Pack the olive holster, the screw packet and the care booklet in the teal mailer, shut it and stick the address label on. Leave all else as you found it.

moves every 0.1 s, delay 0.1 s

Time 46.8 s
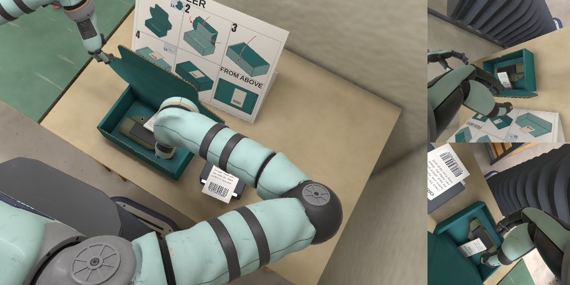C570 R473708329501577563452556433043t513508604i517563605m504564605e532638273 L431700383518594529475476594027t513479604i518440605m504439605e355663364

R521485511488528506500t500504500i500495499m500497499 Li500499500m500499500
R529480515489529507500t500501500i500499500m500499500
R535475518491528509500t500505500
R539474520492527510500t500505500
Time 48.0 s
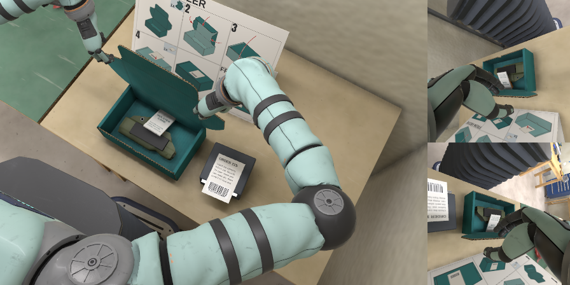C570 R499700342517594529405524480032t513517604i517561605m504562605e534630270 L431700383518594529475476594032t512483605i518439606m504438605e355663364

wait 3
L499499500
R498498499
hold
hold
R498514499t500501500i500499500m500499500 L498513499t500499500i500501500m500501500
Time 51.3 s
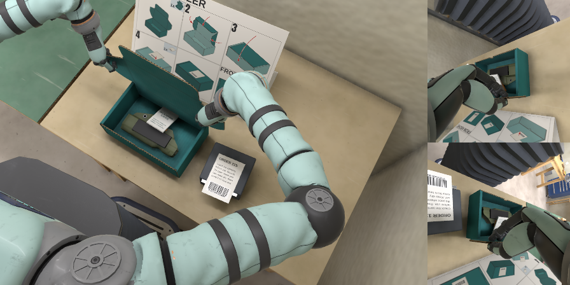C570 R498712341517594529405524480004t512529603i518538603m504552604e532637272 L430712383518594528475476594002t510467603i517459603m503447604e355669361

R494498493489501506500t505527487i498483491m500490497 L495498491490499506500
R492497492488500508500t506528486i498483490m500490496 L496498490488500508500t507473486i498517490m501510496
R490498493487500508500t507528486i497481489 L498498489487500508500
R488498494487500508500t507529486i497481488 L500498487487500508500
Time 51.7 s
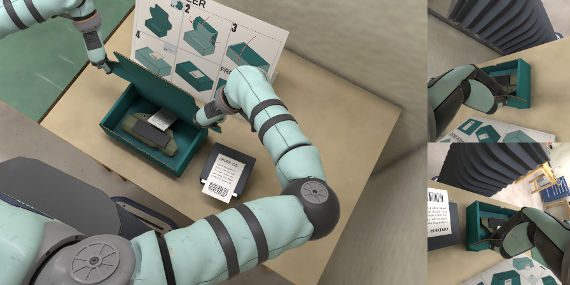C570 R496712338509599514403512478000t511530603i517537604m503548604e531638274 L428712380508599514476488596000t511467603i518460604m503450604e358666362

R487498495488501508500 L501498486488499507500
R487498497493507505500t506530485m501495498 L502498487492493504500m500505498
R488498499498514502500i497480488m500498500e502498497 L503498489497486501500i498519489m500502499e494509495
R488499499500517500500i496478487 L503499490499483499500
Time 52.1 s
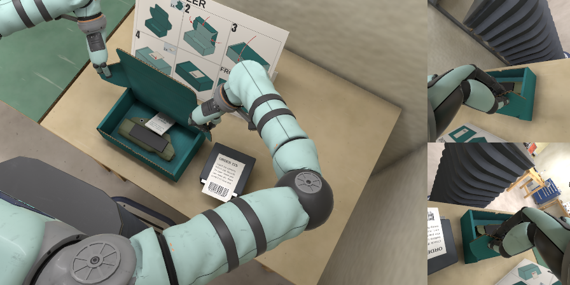C570 R492712336500600500401500485000t513530603i518538604m504544602e530640278 L428712375499600500470500595000t514468603i518459604m504454602e362664363

R489499499500517500500 L503499491500482499500
R490499499501517500500 L503499492500483499500i498521487m500499500
R490500500501517500500 L504500493500483499500
R491500500501517500500t503529485m501497498 L504500492501482499500
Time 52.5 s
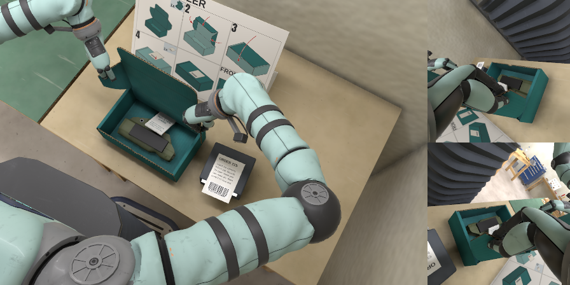C570 R488712336501600500401500511000t514530603i518538604m503543602e532638274 L430711371500600500446500584000t514467603i517458604m504454602e356668361

R490500500502517500500 L504500491501483499500t503474486i498520488m500503499
R490501500502517499500 L504500492501483498500
R490501500502517499500 L504500492502483497500
R490501500503517499500 L504501492503483497500
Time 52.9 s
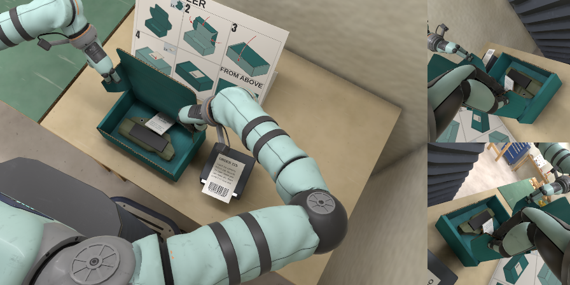C570 R484712336502600502407501536000t513530603i518538604m504542601e533636270 L431712368502600502426500567000t513467603i518458604m504455602e350672358

R490502500504517499500e501490501 L504501491503483497500
R490502500505517499500e501491501 L504502491503483497500
R489503499506516499500 L504502491503484496500
R486504498508513498500 L505504489506486494500
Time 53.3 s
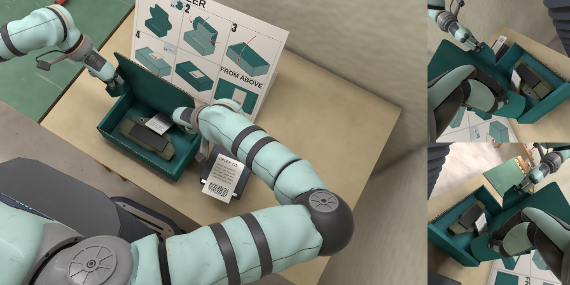C570 R481713336505600507419500559000t513530603i518538604m504542601e534632269 L433713365504600508411500546000t513467603i518458604m504455602e344677353

R485505498509510497500 L505504487507489493500
R490503499507506498500 L503502491505494495500
Rm499500500 Lt502473486i498521487
hold
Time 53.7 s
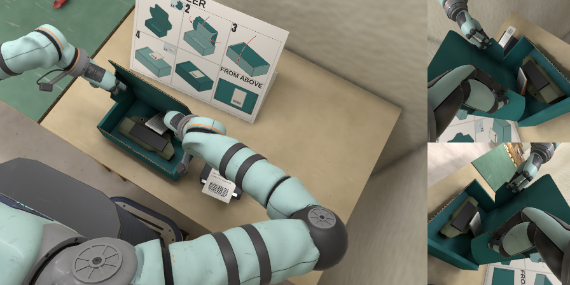C570 R477714336510598516427496569000t514530604i518539604m504541601e534640265 L435714362510598516406504534000t514467603i518458605m504456602e341683347

R498500501
R497501499501500499500m500499499 L499500498501500499500
R494505494506501496500 L496504493506501496500
R491509489512501493500 L493509489512502493500
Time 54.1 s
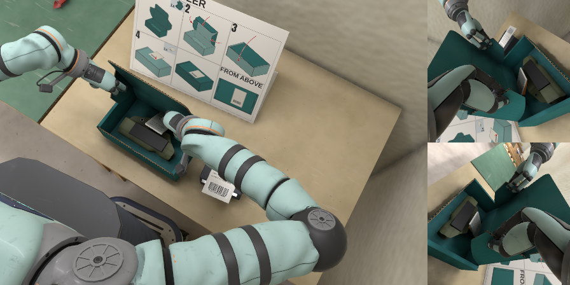C570 R477715336511598517428496569000t514530604i518539604m503541601e534641264 L435715361511598518406505534000t514467603i517458604m504456601e340684346

R491512486515501491500 L491512487515502491500t502474487e481518466
R492514486515500491500 L490513487515501491500
R494515486515499490500 L490514488515501491500
R495515487515498490500e487531470 L490516490515502491500
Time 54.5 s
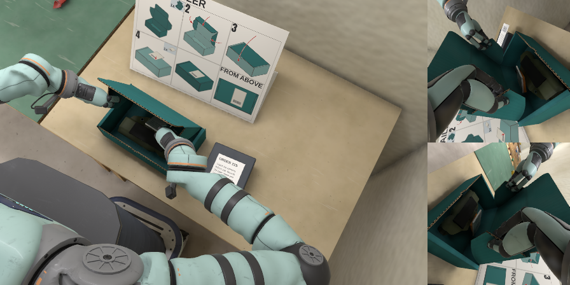C570 R474720330524590537428491568000t514530603i518539604m503541601e531655253 L431720357524590537408509537000t513467603i517458604m504456601e332690333

R496516487514497489500e486527472 L490516491516503492500
R497516488513496488500e485524473 L490516492516504494500
R497515489512495488500e485520477 L490515493516505495500
R498514491510494488500 L492514495515506496500
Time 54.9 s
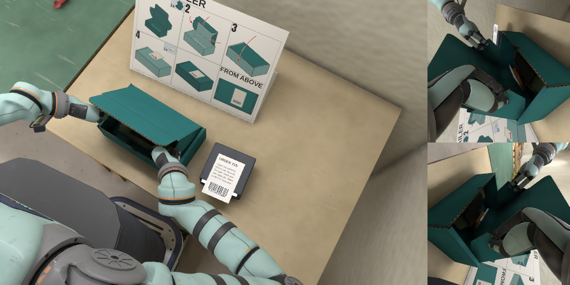C570 R473726326535576555423490563000t513530603i518539604m503542601e525667240 L427726354535576555411510544000t513467603i517458604m504456602e324693321

R498509494506496492500 L495508496510504498500
Rt504528486m501497499 L498502498
hold
L500499500
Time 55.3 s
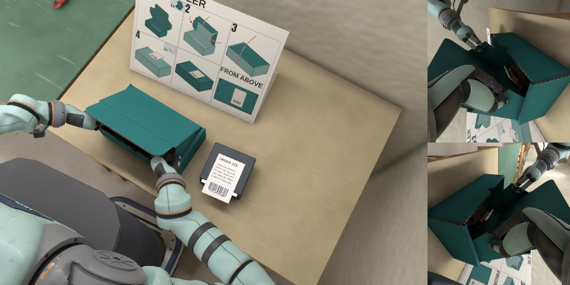C570 R473729324539568562419493559000t513530603i518539604m504542601e522671235 L426729353540568561413507549000t513467603i517458604m504455602e320693317

Rt503522491i497483491
Rt501508498i499494498m500499500 Lt501474487m500502499
Rt500499500i500501500m500501500
Ri500502501m500502500
Rt500499499i500503501m500503500
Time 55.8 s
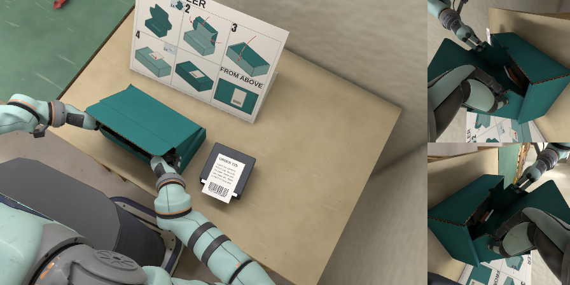C570 R473729324539568562419493559001t512527604i518539604m504542601e522671235 L426730353540568561413507549000t512467603i517458604m504455602e320693317

Rt500499499i500503501m500503500
Rt501496499i500508500m499507501
Rt501490501i500518501m499514503
Rt501483500i500523500m499518503
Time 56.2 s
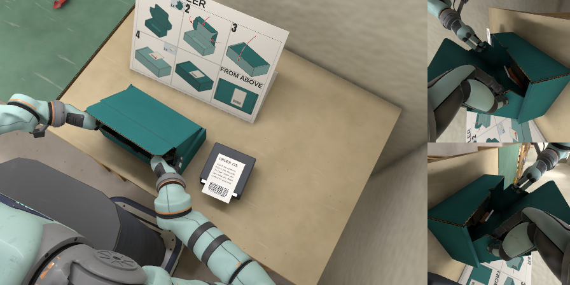C570 R473729324539568562419493559009t512524603i518543605m504548602e522671235 L426729353540568561413507549000t512467603i517458604m504455602e320693317

Rt501480500i500524500m500522502
Rt500482500i500521500m500521501
Rt499484501i500519500m500521501
Rt499485499i500518499m500520500
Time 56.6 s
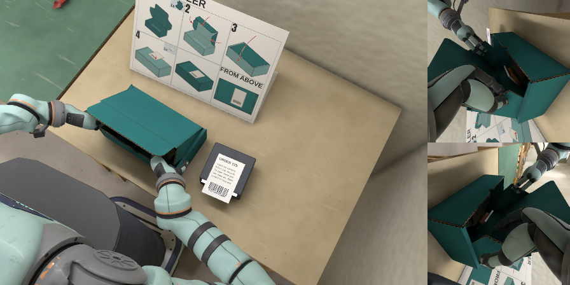C570 R473729324539568562419493559057t513503604i518572606m503573605e522671235 L426729353540568561413507549000t512467603i517458604m504455602e320693317

Rt500484496i500517497m500519497
Rt500483493i500517494m500518493
Rt500483491i500516492m500517491
Rt499489494i500511493m500510494
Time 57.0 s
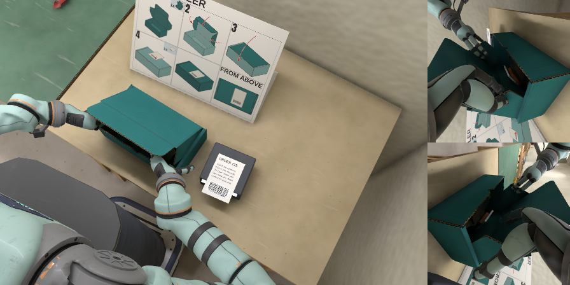C570 R473729324539568562419493559081t513483600i518593602m503597601e522671235 L426729353540568561413507549000t512467603i517458604m504455602e320693317

Rt499496497m500503498
Rt500500499
Rm500499500
Ri500501500
Lt503475487m500503498
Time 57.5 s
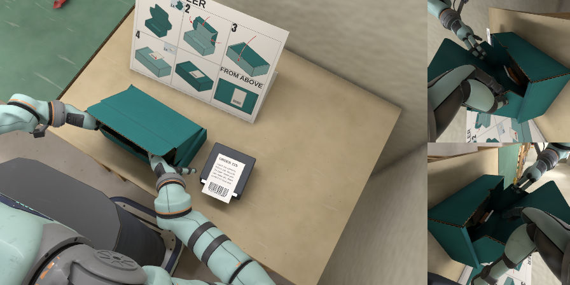C570 R473729324539568562419493559081t513477596i518602596m503602597e522671235 L426729353540568561413507549000t512467603i517458604m504455602e320693317

R499499498499500500500
R494498491496500502500
R490498484492500505500
R488498481490500506500
R491498480491500506500
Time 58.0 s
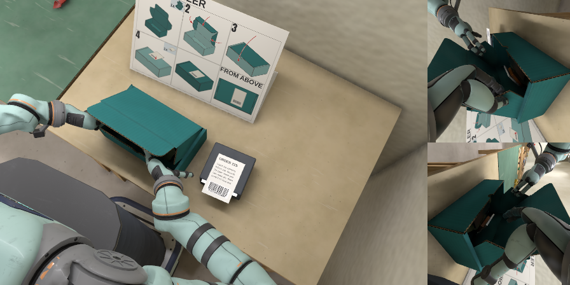C570 R470729320537573557420494559081t512477596i518602596m503603597e523670235 L426729353540568561413507549000t512467603i517458604m503455601e320693317

R511498477495500504500
R533499473498500501500
R543499471
R541499473
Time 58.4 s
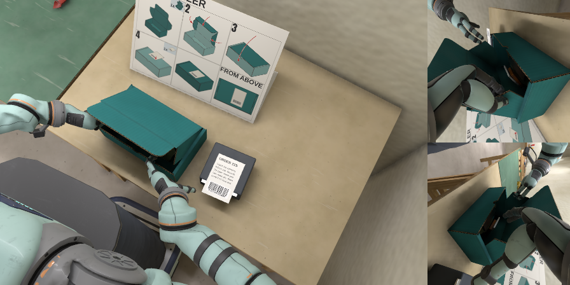C570 R475729310533580551420495560081t512477596i518602596m503603597e526661229 L426729353540568561413507549000t512467603i517458604m503455601e320693317

R525499484
R508499495
hold
R499499501
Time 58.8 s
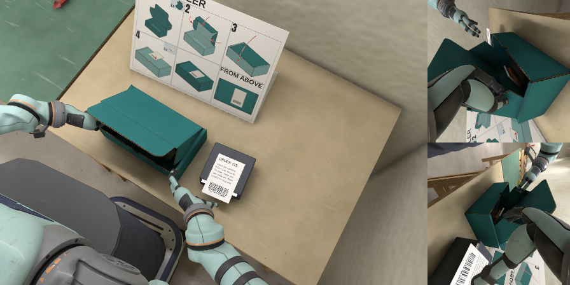C570 R486729302532580551420495560081t512477596i518602596m503603597e528652220 L426729353540568561413507549000t512467603i517458604m503455601e320693317

hold
hold
hold
R500499501
hold
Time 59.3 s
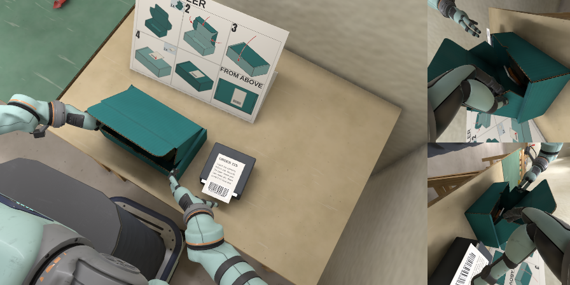C570 R486729302533580551420495560081t512477596i518602596m503603597e527653220 L426729353540568561413507549000t512467603i517458604m503455601e320693317

hold
hold
R513488510499496507500
R526477521497492514500
R529474528497491516500
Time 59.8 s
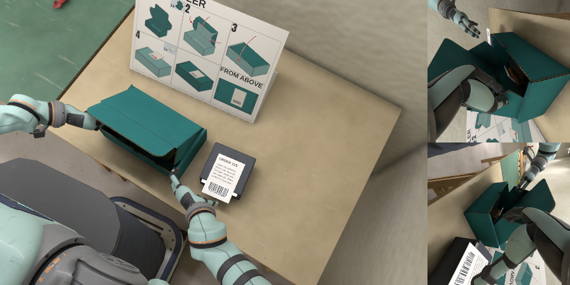C570 R488728304528581551419492558081t512477596i518602596m503603597e529650221 L426729353540568561413507549000t512467603i517458604m503455601e320693317

R524476532497492518500
R513481539497491520500
R500488546497491521500e504512542
R488496548497490520500
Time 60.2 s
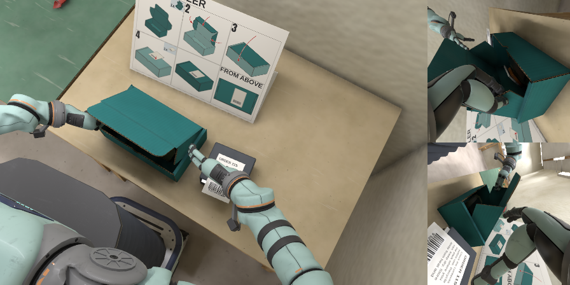C570 R497718318498587549417472548081t512477596i518602596m503603597e535640234 L426729353540568561413507549000t512467603i517458604m503455601e320693317

R479502547497488518500
R473504545498486514500
R469505542499484511500
R466506540500482509500
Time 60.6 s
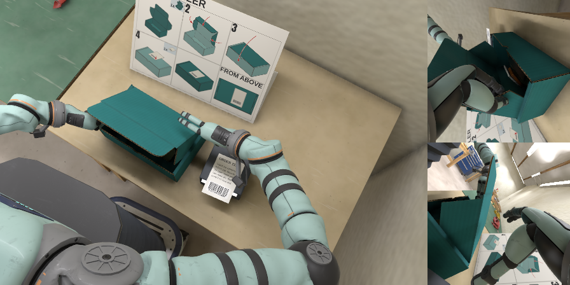C570 R489719339466584542420451534081t512477596i518602596m503603597e532652256 L426729353540568561413507549000t512467603i517458604m503455601e320693317

R466508538500481508500
R468510533500482506500
R471513527500484503500
R478517516500488500500
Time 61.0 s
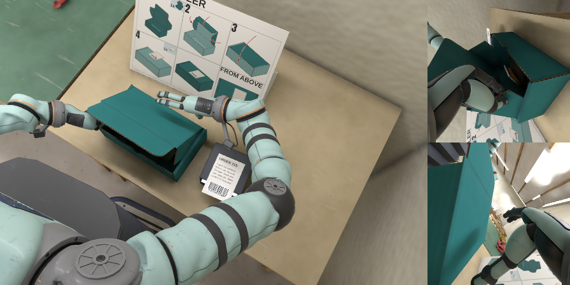C570 R474723355445578528421440511081t512477596i518602596m503603597e518662283 L426729353540568561413507549000t512467603i517458604m503455601e320693317

R485520505500492498500
R491518499501495496500
R495515495501497496500
R497509493500498496500
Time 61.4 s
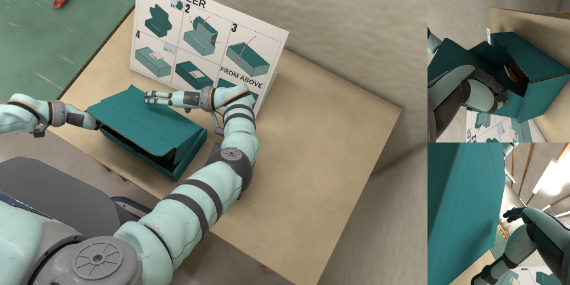C570 R466731359442579520419441499081t512477596i518602596m503603597e503667296 L426729353540568561413507549000t512467603i517458604m503455601e320693317

R496503493500499497500
R497499495500499498500
hold
hold
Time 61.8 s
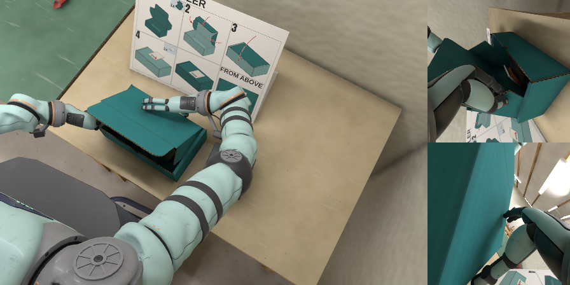C570 R465734357445581519417445497081t512477596i517602596m503603597e504667295 L426729353540568561413507549000t512467603i517458604m503455601e320693317

Lt503476488i498521487m500504498
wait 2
R499499498
R499498497
R500498498
Ri502499500
